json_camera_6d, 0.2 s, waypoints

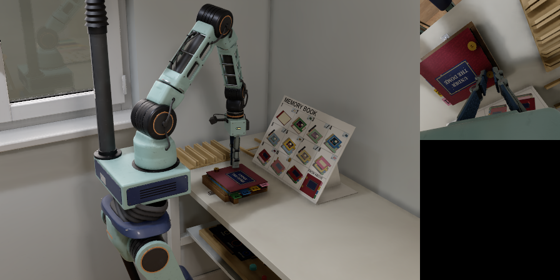R 94 81 2149, 1 93 37, -22 -36 91, 18. Base. Camera 954, -1 -93 -37
{"arm": {"position": [0.094, 0.081, 2.149], "rotation": [-0.976, 0.087, -0.199, -0.217, -0.364, 0.906], "gripper": 0.018}, "base": [0.000, 0.000, 0.000]}

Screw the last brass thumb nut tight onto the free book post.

{"arm": {"position": [0.093, 0.081, 2.149], "rotation": [-0.961, -0.097, 0.257, 0.275, -0.355, 0.893], "gripper": 0.000}, "base": [0.000, 0.000, 0.000]}
